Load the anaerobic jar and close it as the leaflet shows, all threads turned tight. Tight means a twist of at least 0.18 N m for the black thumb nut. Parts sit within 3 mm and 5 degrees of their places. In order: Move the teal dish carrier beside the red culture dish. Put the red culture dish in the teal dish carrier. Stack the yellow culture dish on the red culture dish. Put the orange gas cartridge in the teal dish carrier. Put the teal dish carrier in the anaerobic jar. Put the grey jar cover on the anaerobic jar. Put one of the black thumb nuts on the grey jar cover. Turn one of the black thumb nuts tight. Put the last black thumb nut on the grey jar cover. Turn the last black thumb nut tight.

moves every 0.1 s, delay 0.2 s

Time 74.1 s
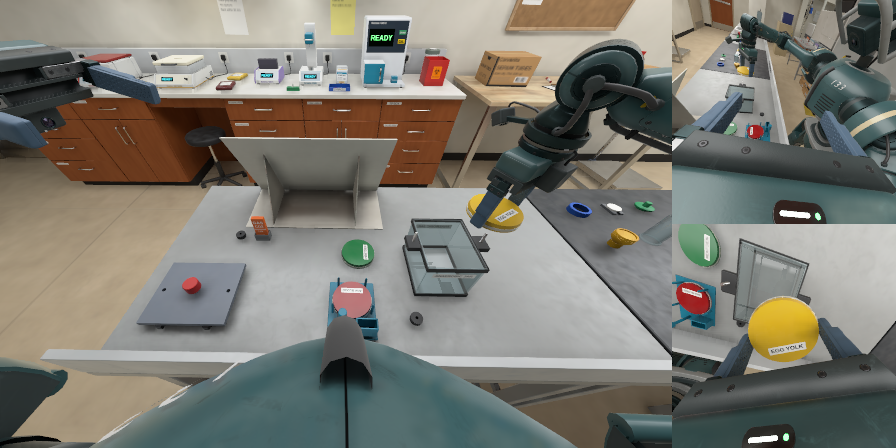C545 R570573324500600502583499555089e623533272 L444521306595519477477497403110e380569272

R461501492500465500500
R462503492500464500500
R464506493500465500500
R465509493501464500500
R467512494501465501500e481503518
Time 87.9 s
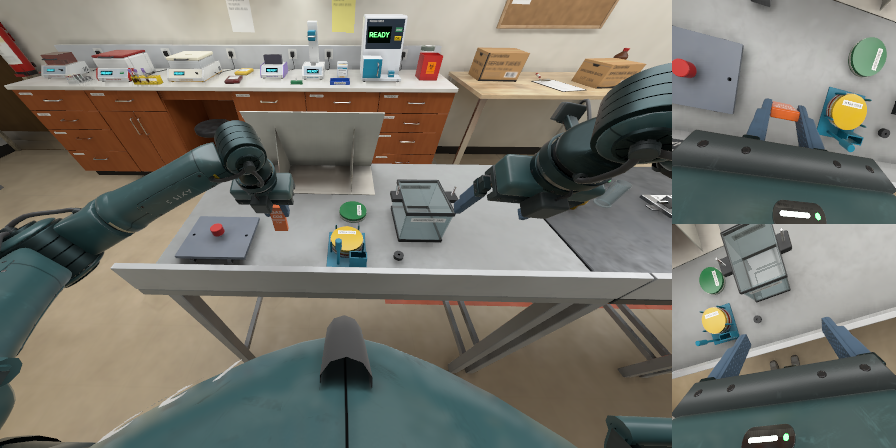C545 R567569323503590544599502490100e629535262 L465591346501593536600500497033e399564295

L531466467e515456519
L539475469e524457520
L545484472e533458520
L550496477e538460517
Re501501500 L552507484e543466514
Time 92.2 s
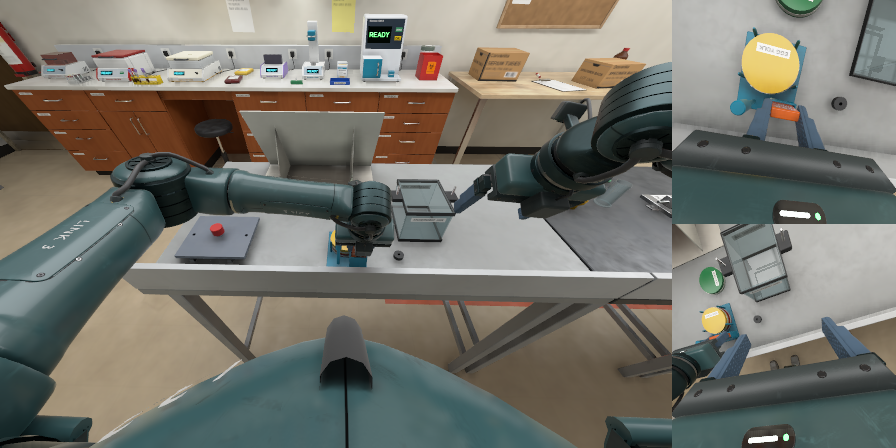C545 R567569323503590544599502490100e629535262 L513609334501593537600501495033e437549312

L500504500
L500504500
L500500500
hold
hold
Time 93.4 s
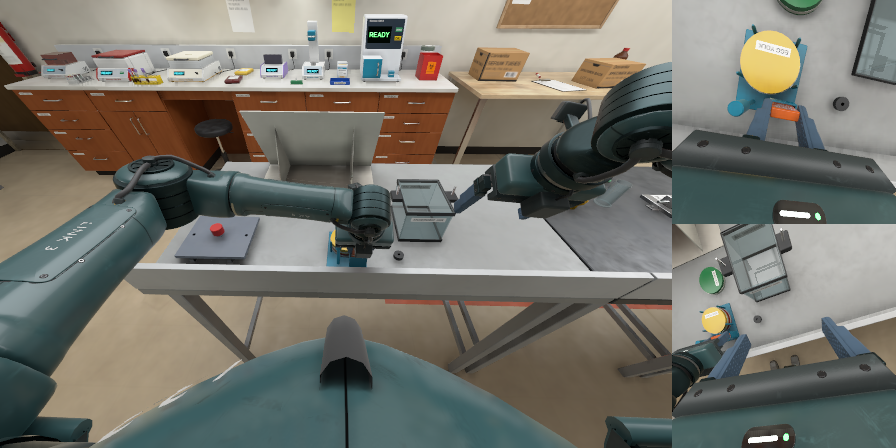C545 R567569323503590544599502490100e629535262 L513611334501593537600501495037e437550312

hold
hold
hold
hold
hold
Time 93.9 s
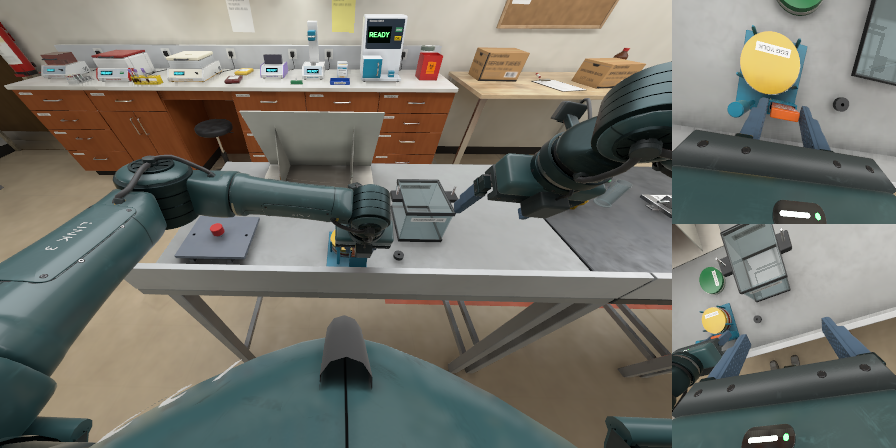C545 R567569323503590544599502490100e629535262 L513611334501593537600501495043e437550312

hold
hold
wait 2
L499488495
R498500501500500500460 L498474490
R486500502497500500460 L493466488
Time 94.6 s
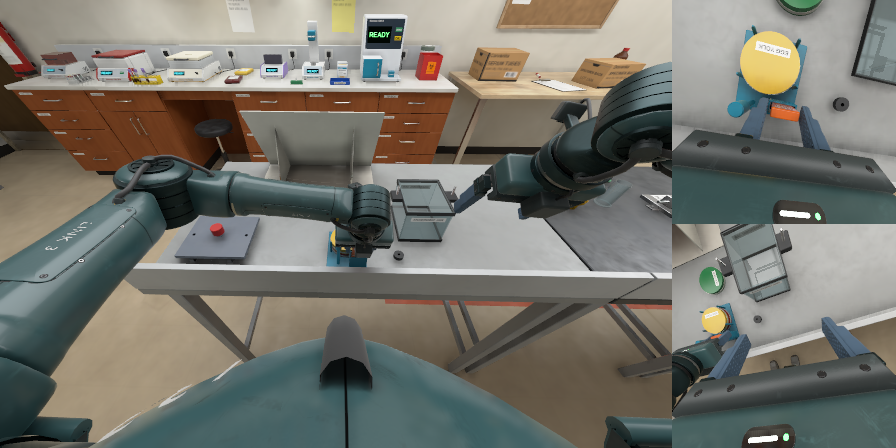C545 R567569323503590544599502490100e629535262 L513611334501593537600501495043e437550312

R472501504495499500460 L486465488500499500500
R458503508492499500460 L472467492500498500500
R449506509490499500460 L460470496501498500500
R445509509490498500460 L451475498501498500500
R445512508490498501500e457497545 L448480498501498500500
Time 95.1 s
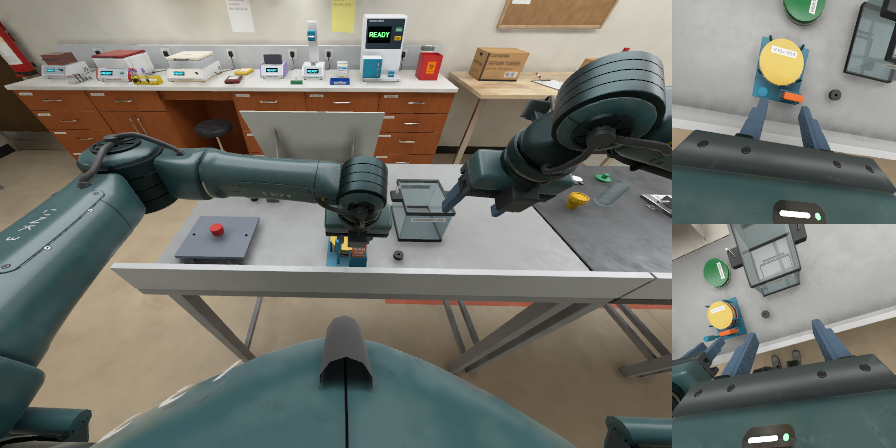C545 R559569325502592539600501491075e622534275 L508596329501593537600500496043e430542312

R446516508489499501500e455499540 L447483498501498501500
R448519508490499500500 L446486498501497501500
R449522508490498500500 L445489499
R450524507490498501500 L444493499501498500500
R452527507490499501500 L445495499501497500500e453497461
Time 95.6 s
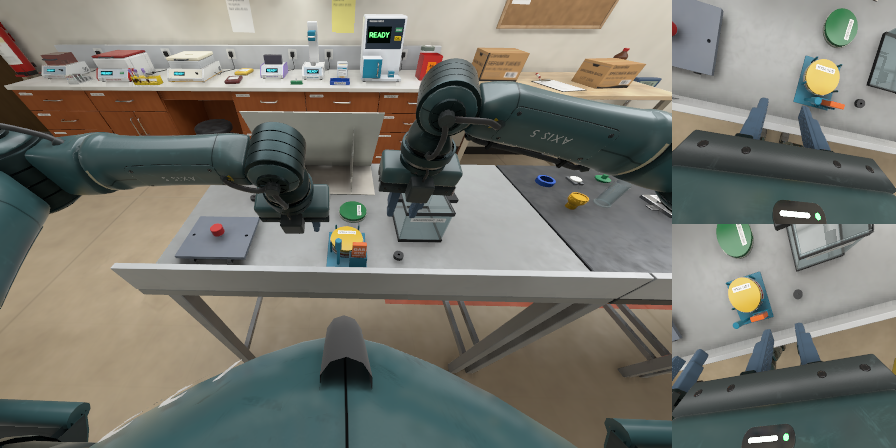C545 R528577330502598519600499493031e598534298 L479584328499592540600501500043e404537303

R456527507491499500500 L445498498501497501500
R465523506493499500500 L446501498501498501500
R475517504495499500500 L448504499501498500500
R487509502 L458505499501498500500
R496503501499500501500 L470505499
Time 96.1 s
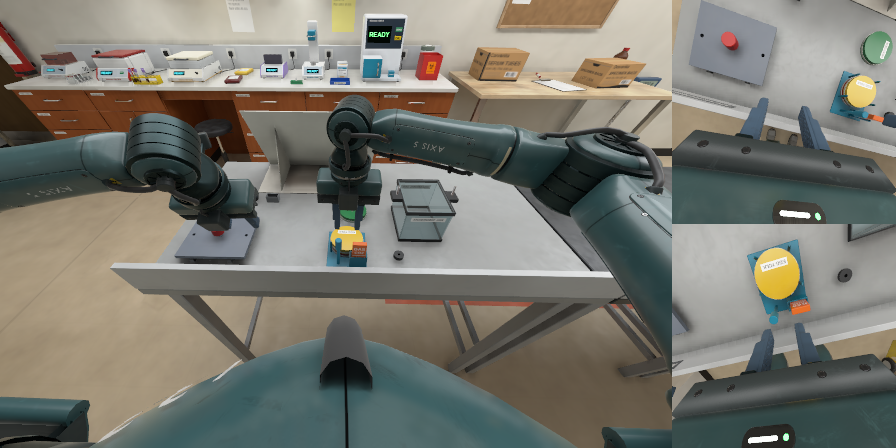C545 R504590333502600501600498496031e574540308 L450581327498591541600501504043e380537281

L485503500500499501500
R501500500
hold
hold
hold
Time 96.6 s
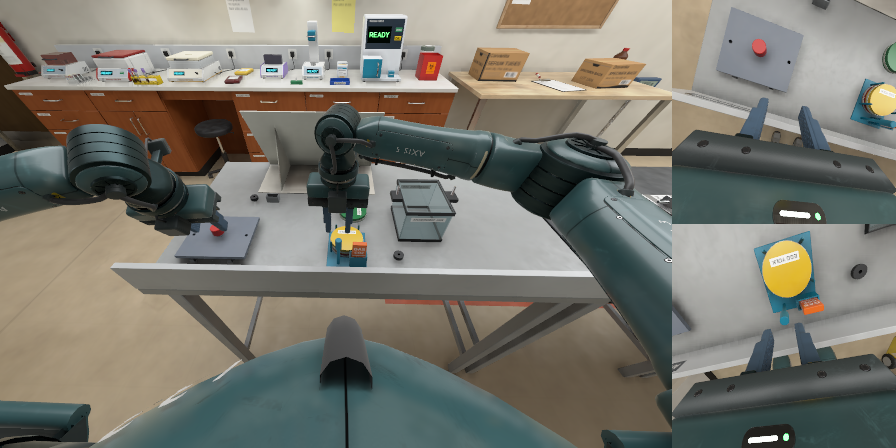C545 R500593334501600499600498496031e570542309 L436583326497591542600501506043e372539268

R501510501
R501520501500499500500
R501526500 L500500500
R500526500
R500524500
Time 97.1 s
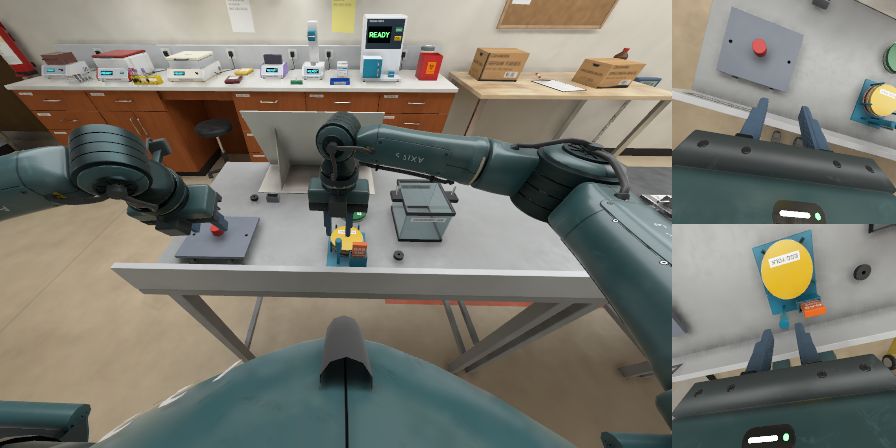C545 R500597334501600499600499496031e571544309 L436583326496591542600501507043e372539268

R500520501
R500512501
R500504500501499500500
hold
R500500500500500500469
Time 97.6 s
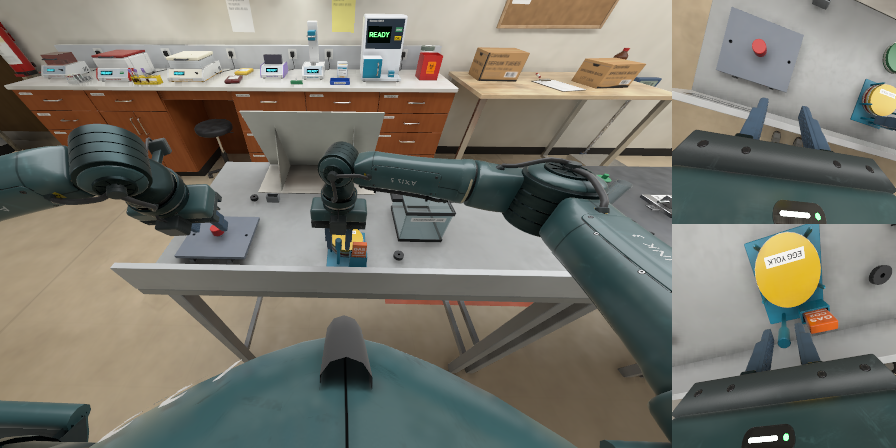C545 R501608334501600499600498497031e570549309 L436583326496591542600501507043e372539268

hold
R500500500
hold
hold
hold
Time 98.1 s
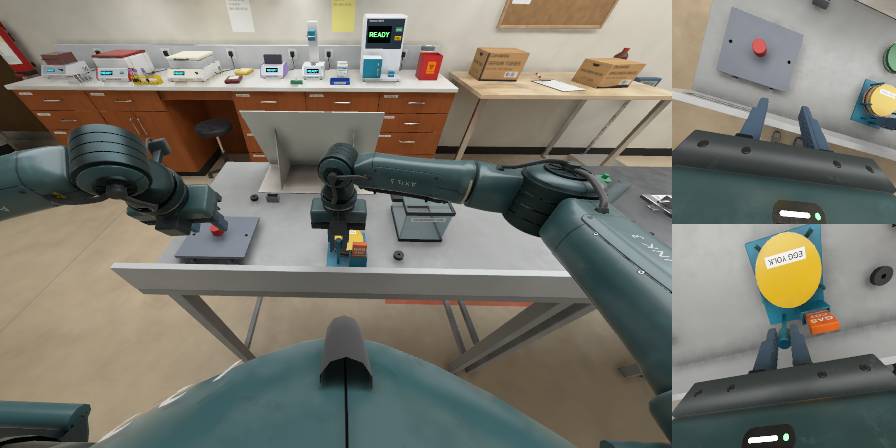C545 R501608334502600499600498497016e571549309 L436583326496591542600501507043e372539268

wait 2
R500493500
R501486500
R502478501
R503473501
R506469502
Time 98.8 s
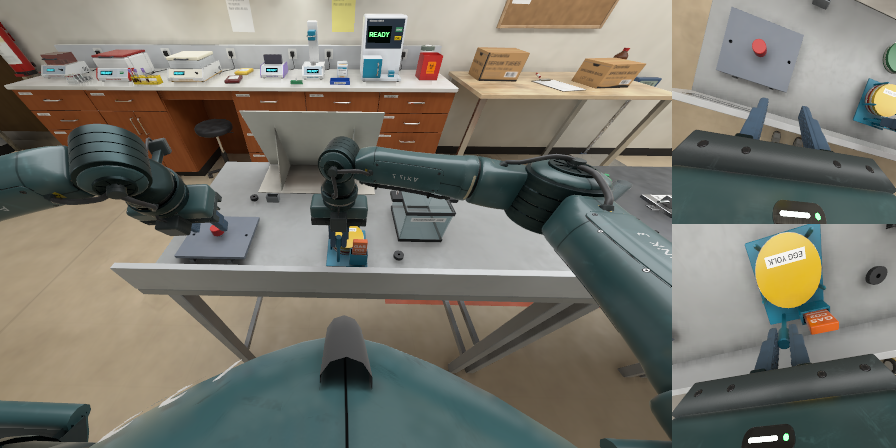C545 R501604334501600499600499497015e571548309 L436583326496591542600501507043e372539268

R508467502
R509467503
R510468503501499500500
R511469504
R511468504
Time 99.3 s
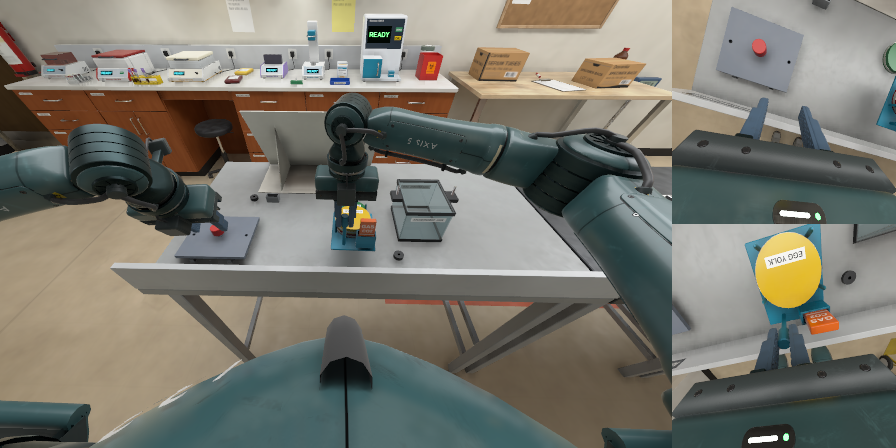C545 R504588335501600499600499497015e573540309 L436583326496591542600501507043e372539268

R512469504
R514470505
R516472506500499499500e508477495
R519473507e510473493
R522476507
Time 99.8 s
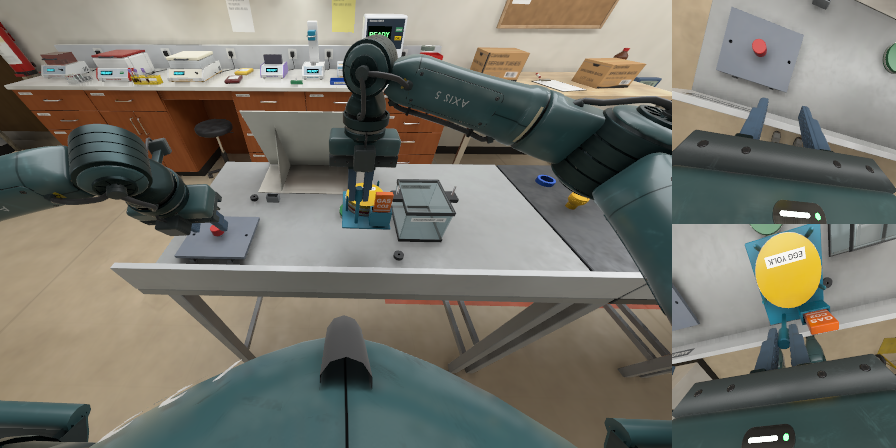C545 R511572337501600499600499498015e577532307 L436583326496591542600501507043e372539268

R525481508e514485492
R528486510e517485490
R530490511e518490490
R530496511
R531500511
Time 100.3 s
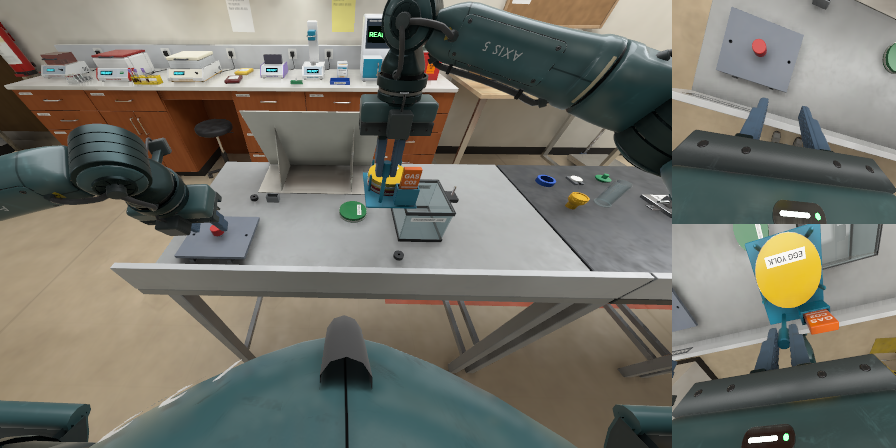C545 R523562341502600499600498499015e584522303 L436583326496591542600501507043e372539268

R531504511
R531506511
R530508510501499500500
R530509510
R528511510
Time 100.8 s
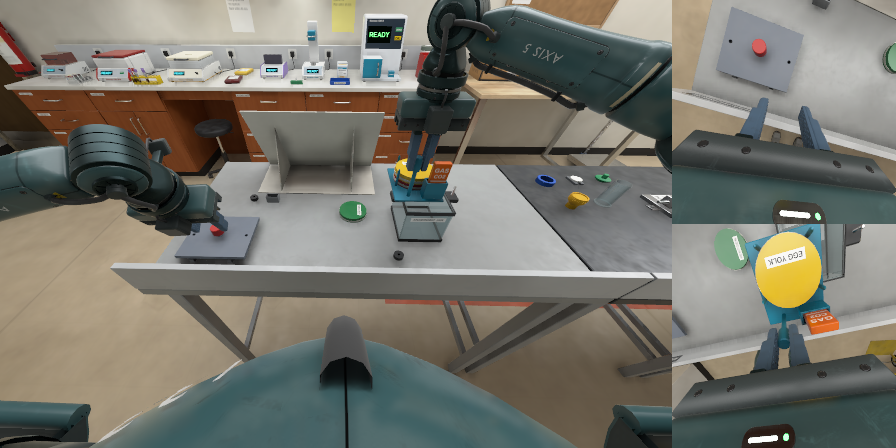C545 R540563348502600499600498499015e593523299 L436583326496591542600501507043e372539268

R524512509500500499500
R519510507
R513506504
R507503502
hold
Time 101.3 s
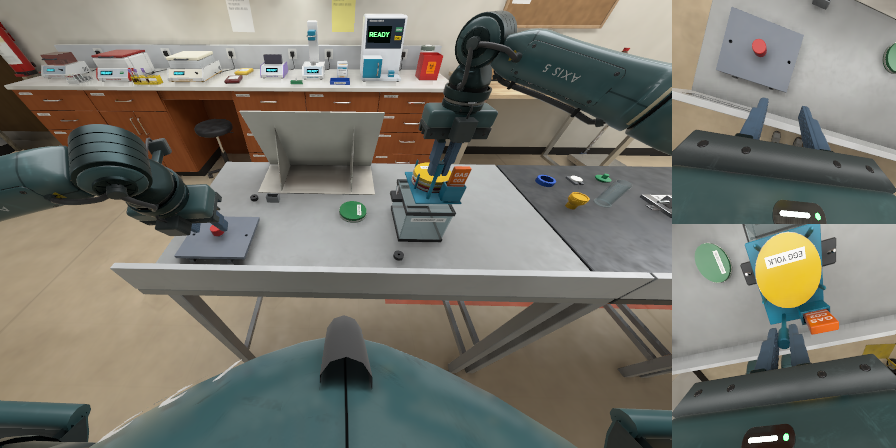C545 R553568352502600499600498500015e600527296 L436583326496591542600501507043e372539268

hold
hold
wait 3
R499501505
R500502511
R500504515500499500500
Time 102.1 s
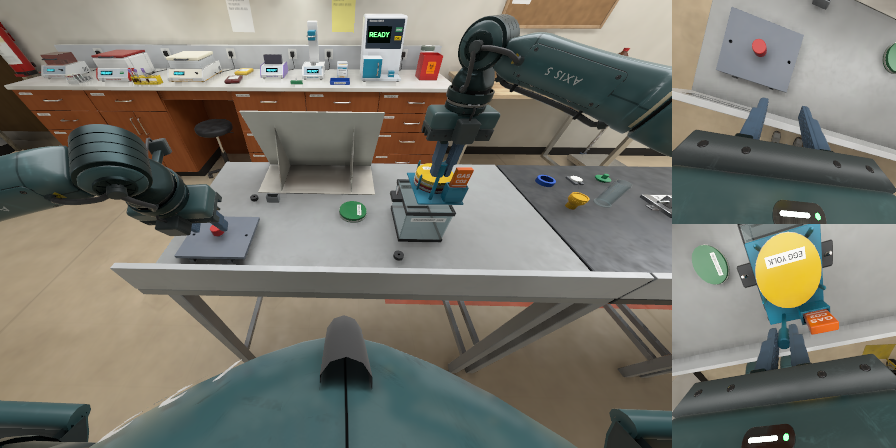C545 R554569353502600499600498500015e600527296 L436583326496591542600501507043e372539268

R499506515
R499508511
R500510506
R500515502
R500519500
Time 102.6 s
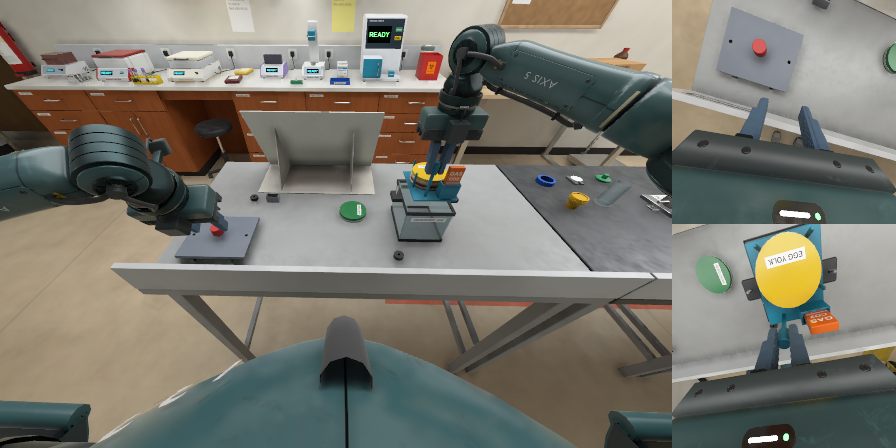C545 R554572359502600499600498500015e596528299 L436583326496591542600501507043e372539268

R500522500
R500523500
R500523500
R500522500
R500522500
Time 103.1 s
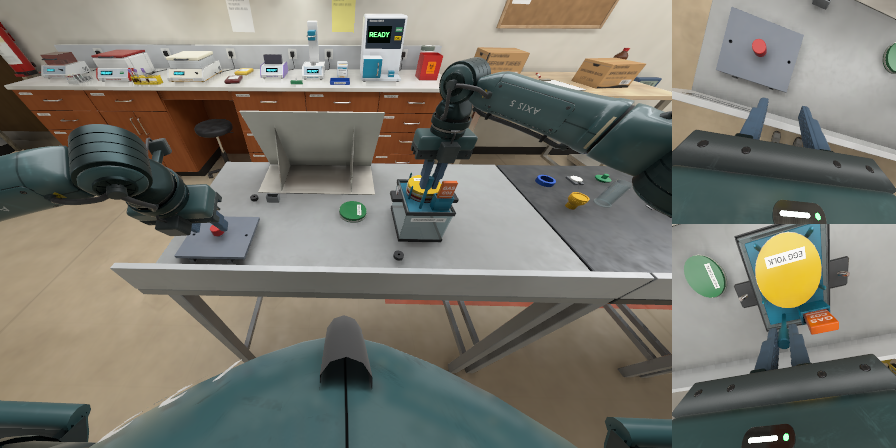C545 R554584360502600499600498501015e597533299 L436583326496591542600501507043e372539268

R500523500
R500523500
R500522500
R500522500
R500522500
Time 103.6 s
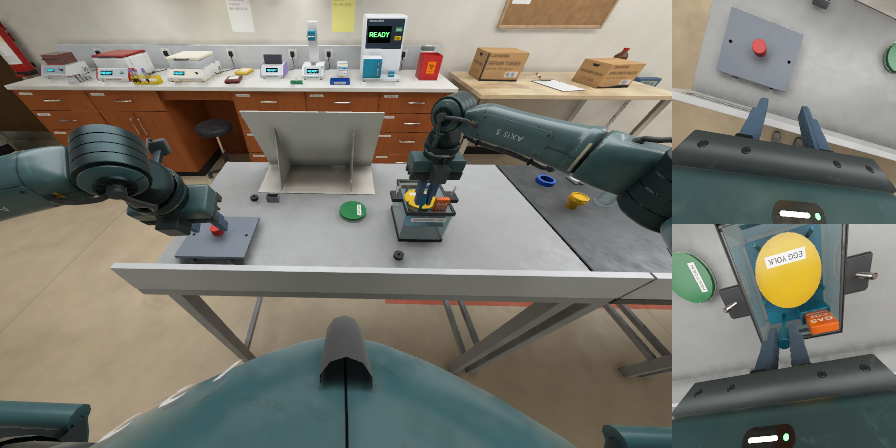C545 R554596360502600499600498501015e597539299 L436583326496591542600501507043e372539268

R500518500
R500514500
R500509500
R500505500
R500502500
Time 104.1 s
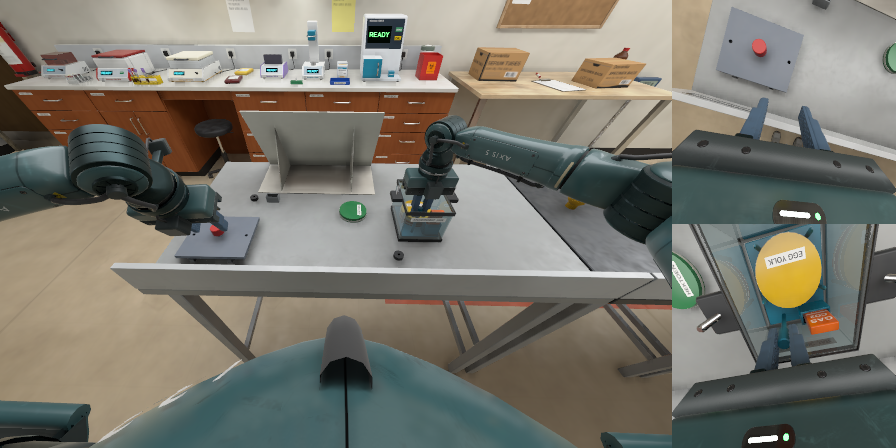C545 R554606360502600499600498501015e597544299 L436583326496591542600501507043e372539268

hold
hold
hold
hold
hold
hold
R500500500
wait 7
R500500500500500500511
hold
hold
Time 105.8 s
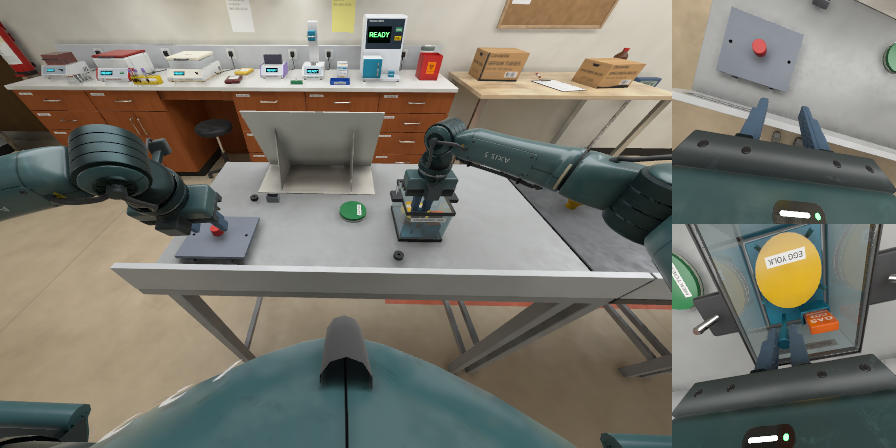C545 R554607360502600499600498501015e597544299 L436583326496591542600501507043e372539268

hold
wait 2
R500489500 L493503508500501500516
R500476500 L485507516
R500465499 L478513523500502500500
R502460498501501500500 L475518528500502500500
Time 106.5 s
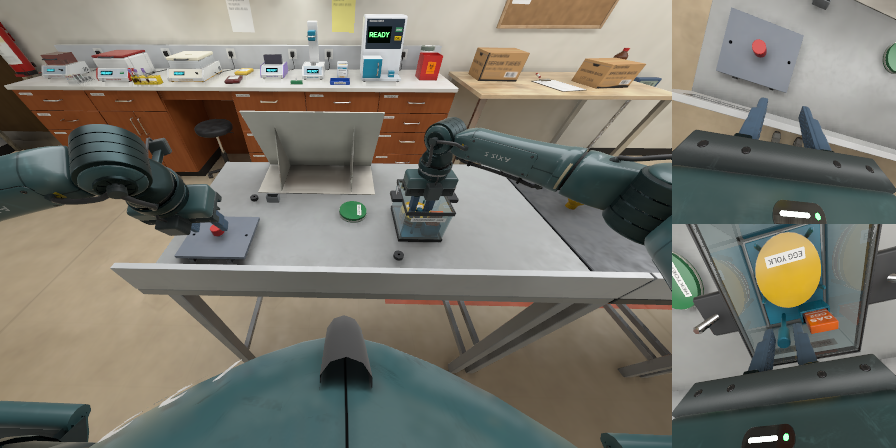C545 R554605360502600499600498501026e597543299 L435584327497591542600501506049e372539268

R509463494504503500500 L473523530500502500500
R517472488507504500500 L474525528501502500500
R526480482510506500500 L476527526501502500500
R532485477513508499500 L479527524500502500500
R536491475514509498500 L485522518500502500500
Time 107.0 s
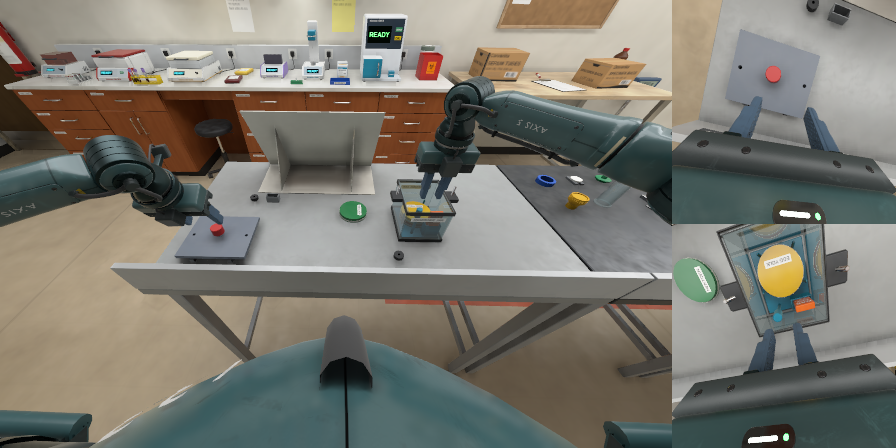C545 R558587357502600505600498497026e603536295 L422594341498591541600501503059e371542265

R537495474514509498500 L489516512
R537500474514509498500 L494508506
R535503475513509498500
R528505480510507498500
R519505486507505498500
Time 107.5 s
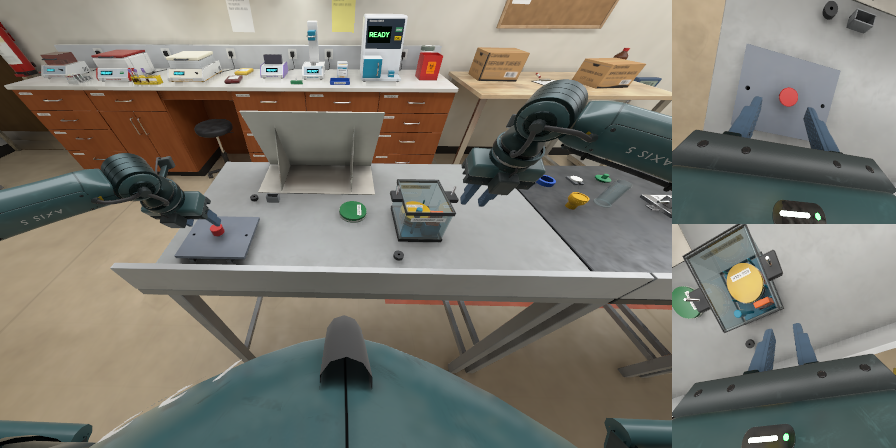C545 R576583344507595530598499481026e623536273 L415604350500591542600500500059e371545266

R510503493
R503501498
hold
hold
R500500500 L503510503500502500500
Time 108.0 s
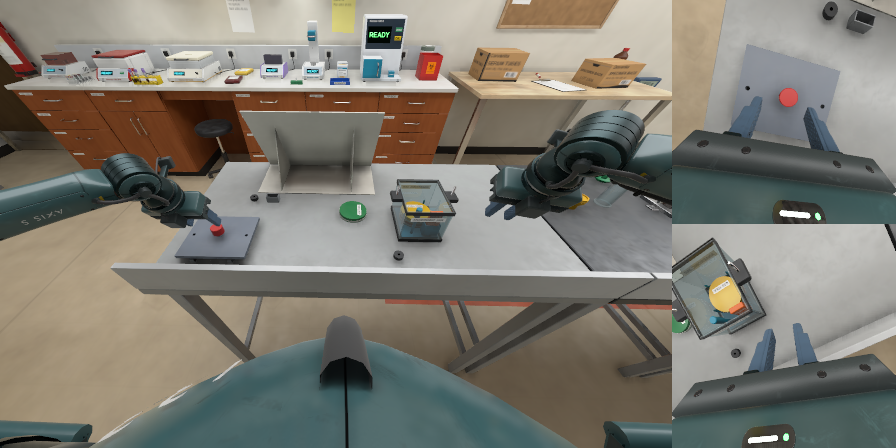C545 R585584338512591540596499473026e629538260 L415604350499591542600501500059e371545267

L506520506500503500500
L505525508
L502523510
L501521510e505504509
L501518508
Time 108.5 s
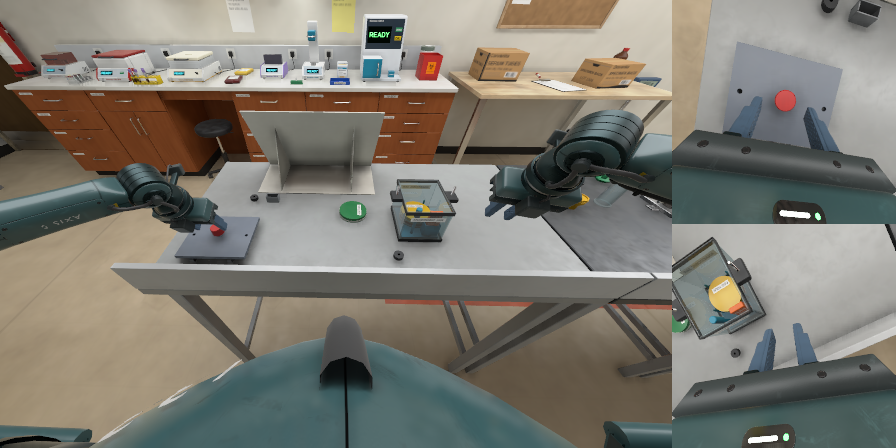C545 R585584338512591539596499473026e629538260 L416610352501591542600501498059e373547269

L501511505
hold
hold
L500499500501500500460
L500500500500500500460
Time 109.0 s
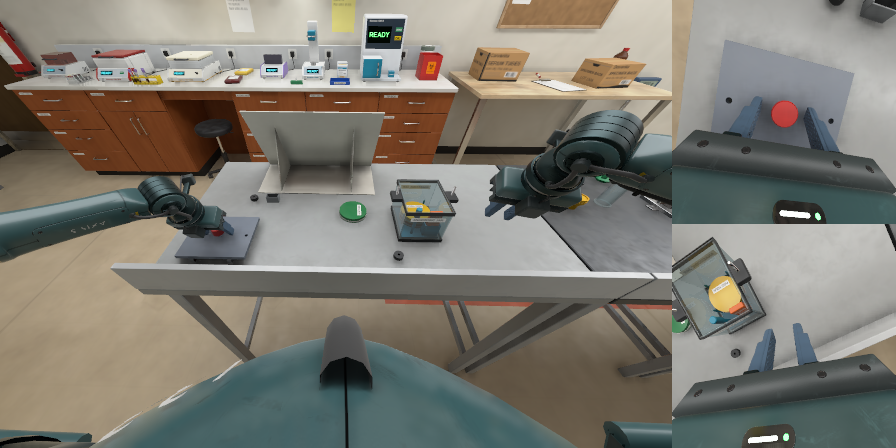C545 R585584338512591539596499473026e629538260 L417619355500591542600501498059e375549273

L500500500500501500460
L500500501500501500460
L500500500500500500463
L500500500
hold
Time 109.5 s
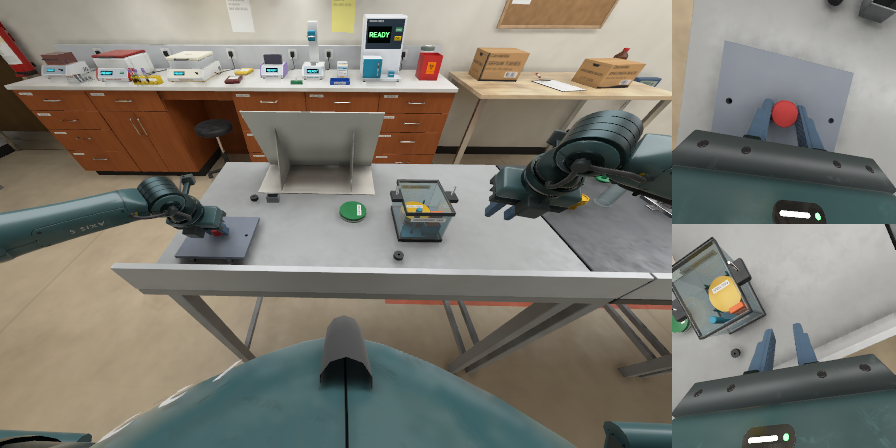C545 R585584338512591539596499473026e629538260 L417619356501591542600501497032e375549273

hold
L500489500
L501477500
L506469499
L513469496
L524474493
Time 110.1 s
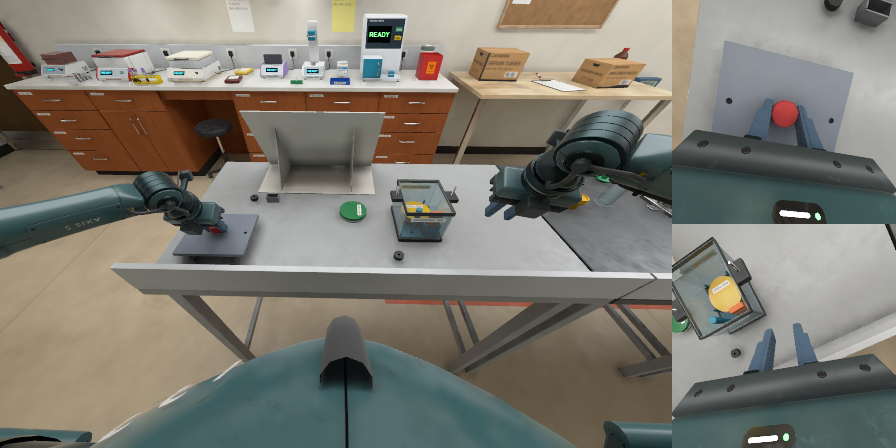C545 R585584338512591539596499473026e630538260 L417614355501591542600500497031e375548272

L533480490
L539486489e508497514
L540490489500500499500e511498517
L533495490e510499515
L524499492e507499511
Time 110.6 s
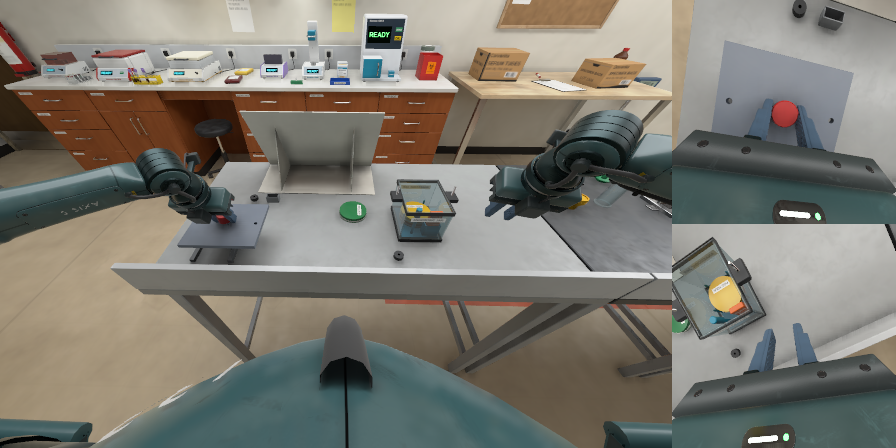C545 R585584338512591539596499473026e629538260 L430603352500591542600501497031e376546276

L512500496
hold
L500499500
hold
hold
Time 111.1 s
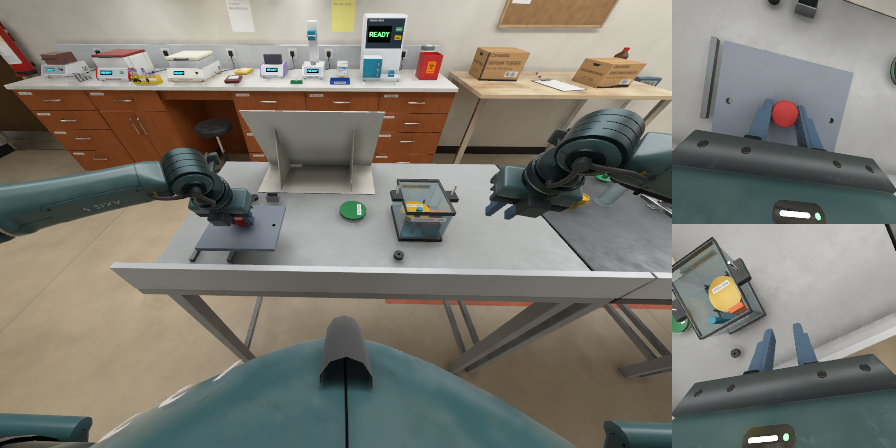C545 R585584338512591539596499473026e629538260 L441601348501591542600500497031e380545281

B502497500
B506492500
B511485500
B515479500
L501499500 B518474500
B521470499
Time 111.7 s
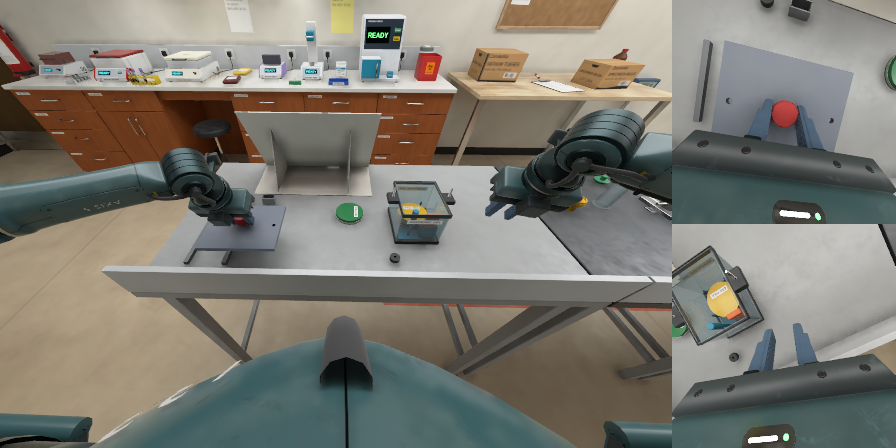C545 R585584338512591539596499473026e629538260 L441601349501591542600500497031e379545280

B524467499
B525465500
B526465500
B526465500
B525465499
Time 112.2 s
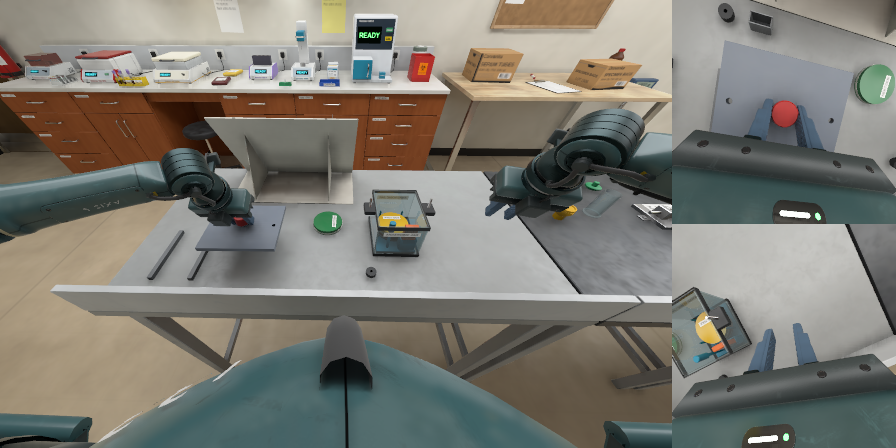C545 R585584338512591539596499473026e629538260 L441601348501591542600500497031e380545281

B523467500
B521471500
B518475500
B514479499
B511485500
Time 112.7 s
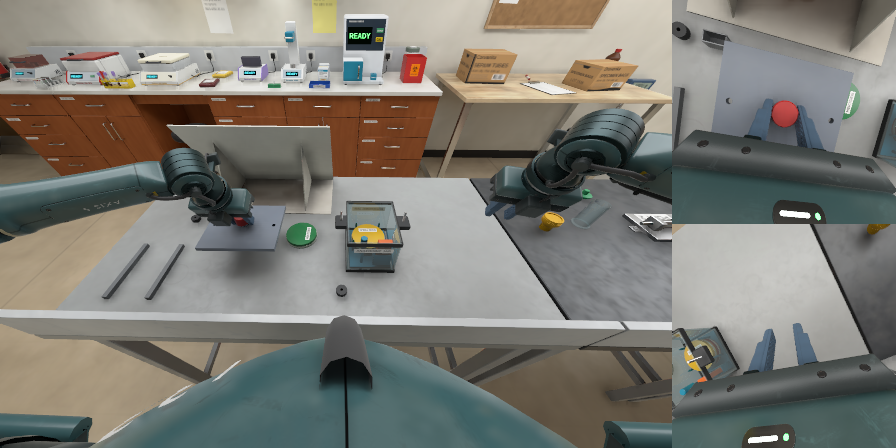C545 R585584338512591539596499473026e628538259 L441601348501591542600500497031e378545280

B507491500
hold
hold
hold
hold
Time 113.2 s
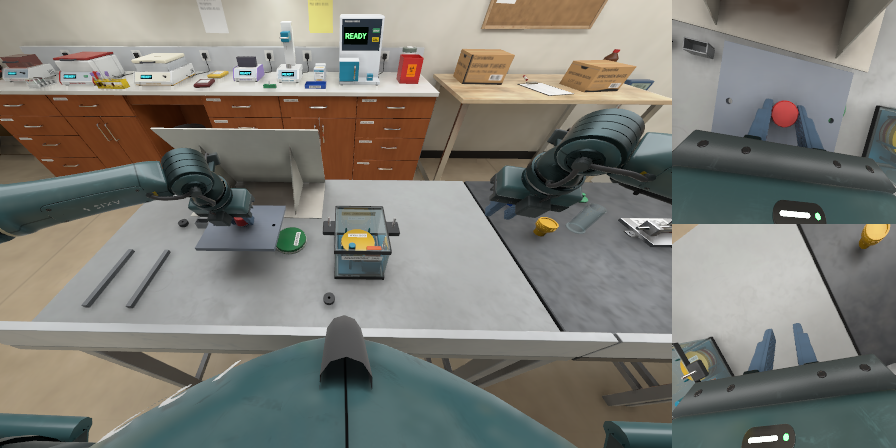C545 R585584338512591539596499473026e629538260 L441601348501591541600500497031e380545281

hold
L509488497
L519476494
L529465491
L536461489
